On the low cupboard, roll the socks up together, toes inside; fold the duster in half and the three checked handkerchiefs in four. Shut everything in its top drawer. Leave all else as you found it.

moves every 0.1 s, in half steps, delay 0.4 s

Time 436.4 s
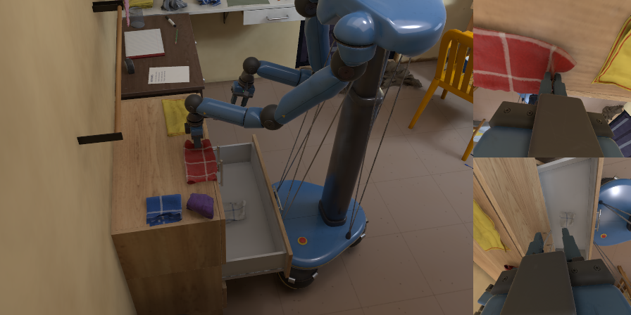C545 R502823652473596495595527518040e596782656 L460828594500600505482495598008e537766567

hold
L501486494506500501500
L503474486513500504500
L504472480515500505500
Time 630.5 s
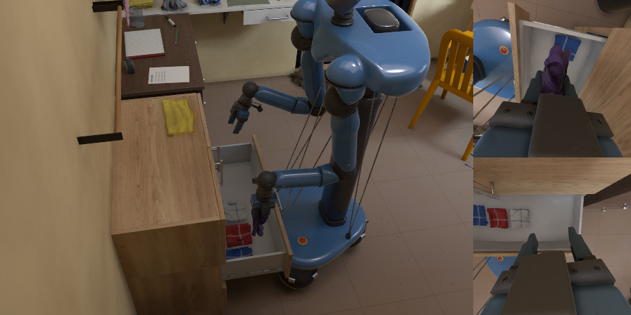C545 R498858657466594494465494594063e596819653 L529878537495600499402495482038e610820554

R500540500e502540500 L500538500e500540500
R500538500e502540500 L500538500e500540500
R500538500e502540500 L500538500e500540500
R500538500e502540500 L500538500e500540500
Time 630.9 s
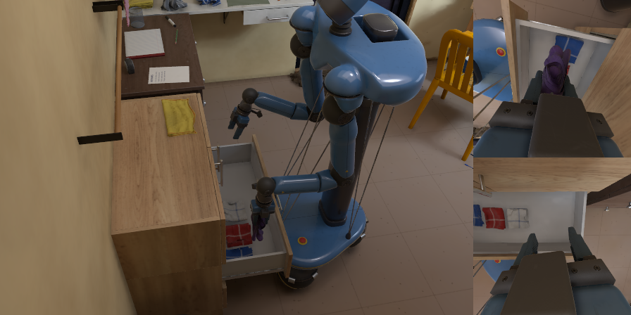C545 R498867657466594494465494594063e595828653 L529888537495600499402494482038e610829554

R500538500e502540500 L500538500e500540500
R500538500e502540500 L500538500e500540500
R500534500e500540500 L500534500e500540500
R500524500e498538500 L500522500e500538500
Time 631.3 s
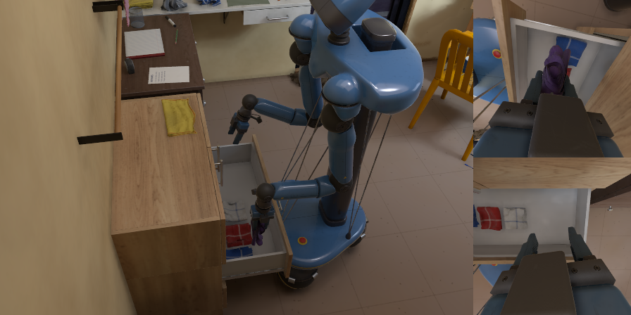C545 R498876657466594494465494594063e596837653 L529897537495600499402494482038e610838554

R500510502e498522500 L500510500e500522500
hold
R500500500
hold
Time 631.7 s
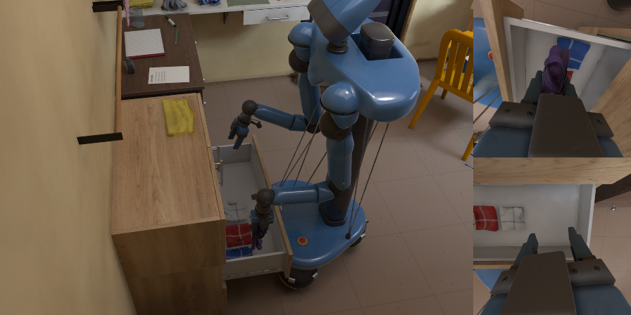C545 R498884657466594494465494594063e595846653 L529905537494600499402494482038e610847554

hold
hold
hold
hold
hold
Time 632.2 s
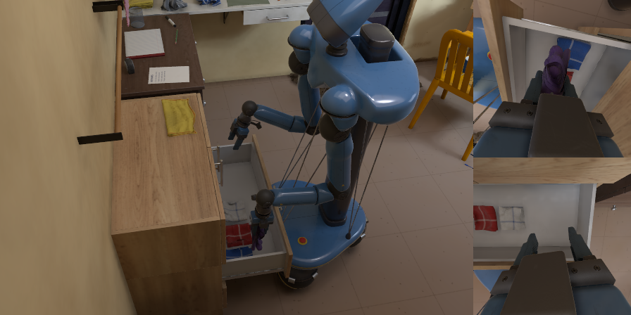C545 R498885657466594494465494594063e595849653 L529906537494600499402494482038e610849554

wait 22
L509520504501500496500
L517542505501500494500
L520550504501500492500
L520548504501500492500
L518546503501500494500
L516546503501500494500
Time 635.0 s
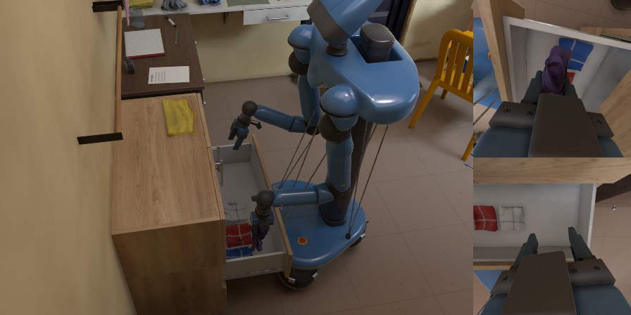C545 R498885657466594494465494594063e595849653 L530909537496600500402496482038e610849554

L512544502499500494500
L510544502499500494500
L508544501501500494500
L508544501
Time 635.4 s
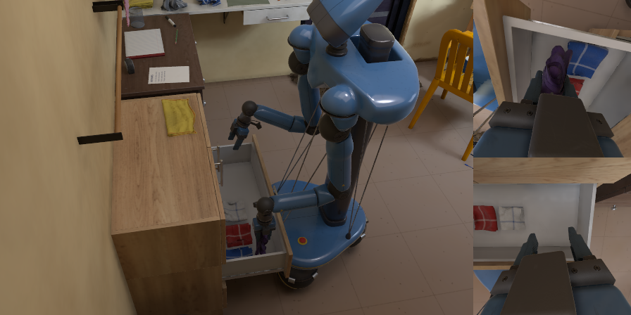C545 R498885657466594494465494594063e595849653 L534920538502600501402502482038e611849554

L506544501501500496500
L506542501501500496500
L504540501
L506538501500500498500
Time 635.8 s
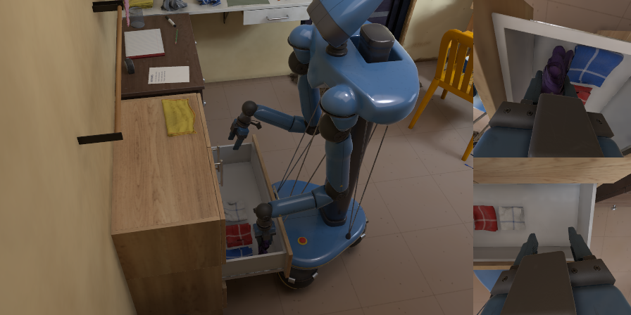C545 R498885657466594494465494594063e595849653 L536930538506600501402507482038e608850553

L504532501501500496500
L502528500
L502528500
L502526500
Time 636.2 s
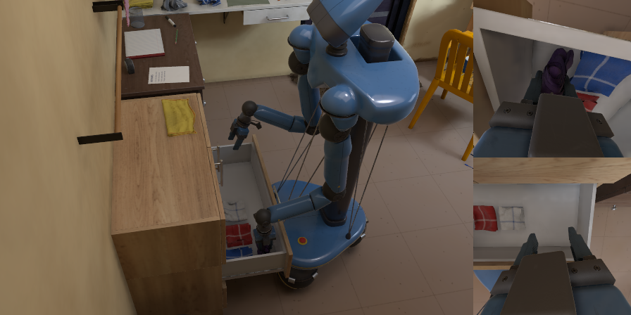C545 R498885657466594494465494594063e595849653 L537940539509600501402509482038e605850553

L502522498
L502522498
L500520500
L500518500
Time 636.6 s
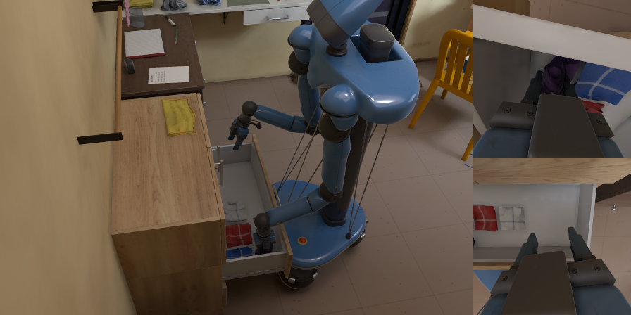C545 R498885657466594494465494594063e595849653 L538946539510599501402511482038e602851552

L500516500
L502512500
L500506500
hold
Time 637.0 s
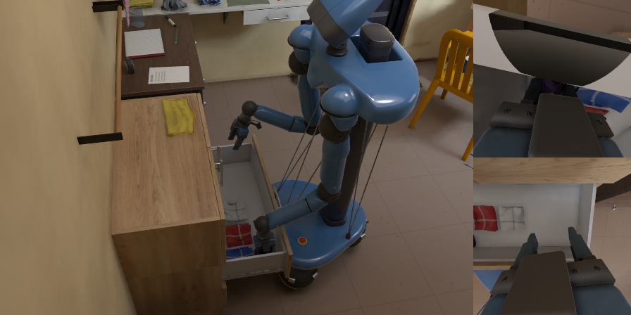C545 R498885657466594494465494594063e595849653 L538951538510599501402511482038e599851552

hold
hold
hold
hold
hold
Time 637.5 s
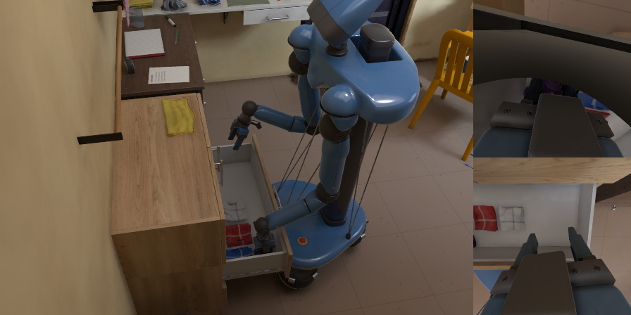C545 R498885657466594493465494594063e595849653 L538953538510599501402510482038e598851551

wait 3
L502504500500500498512
L502504500500500498520
hold
L502500500
hold
L500498500500500500510
L500494500
L500490500500500500510
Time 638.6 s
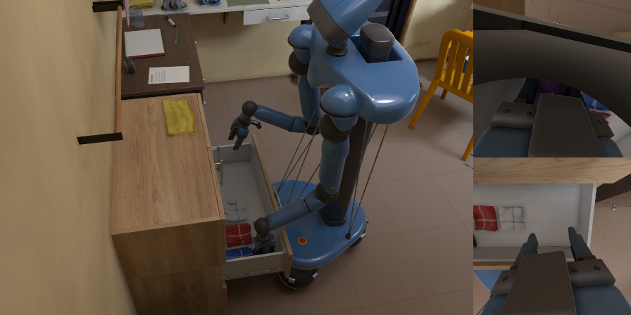C545 R498885657466594493465494594063e595849653 L538953538511599502402511482058e598851551

L498486500
L496482499
L498480500
L498478500
